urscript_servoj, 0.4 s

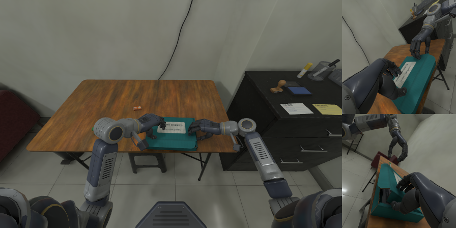R joints 66 35 -71 85 99 -75 -73, 456 -122 83, 8 53 -84, 25 81 54, 40, tips 15 20 124, 21 75 126, 4 74 125, -12 74 121, -28 76 110. L joints 29 16 -39 123 33 -85 -12, 430 57 160, 15 -23 -96, -75 60 -26, 40, tips 15 -19 125, 21 -74 125, 4 -74 125, -12 -75 122, -28 -77 109. Torso joints 528. Base. Head 0 48. Camera 111 -1 638, 67 0 -74, 0 -100 0
servoj([1.1452, 0.6033, -1.2427, 1.4799, 1.7357, -1.3044, -1.2766]) # right
rq_move(149) # right
set_thumb([0.015, 0.020, 0.124]) # right
set_index([0.021, 0.075, 0.126]) # right
set_middle([0.004, 0.074, 0.125]) # right
set_ring([-0.012, 0.074, 0.121]) # right
set_little([-0.028, 0.076, 0.110]) # right
servoj([0.5087, 0.2779, -0.6861, 2.1417, 0.5803, -1.4827, -0.2011]) # left
rq_move(149) # left
set_thumb([0.015, -0.019, 0.125]) # left
set_index([0.021, -0.074, 0.125]) # left
set_middle([0.004, -0.074, 0.125]) # left
set_ring([-0.012, -0.075, 0.122]) # left
set_little([-0.028, -0.077, 0.109]) # left
set_torso([0.528])
set_base([0.000, 0.000, 0.0000])
set_head([0.0005, 0.8383])

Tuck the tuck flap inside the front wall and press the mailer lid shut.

servoj([1.1449, 0.6031, -1.2431, 1.4796, 1.7345, -1.3039, -1.2769]) # right
rq_move(152) # right
set_index([0.021, 0.073, 0.125]) # right
servoj([0.2385, 0.3655, -0.8106, 2.1829, 0.1097, -1.6303, 0.3025]) # left
set_thumb([0.016, -0.020, 0.125]) # left
set_middle([0.004, -0.075, 0.125]) # left
set_ring([-0.012, -0.075, 0.121]) # left
set_head([-0.0021, 0.8390])
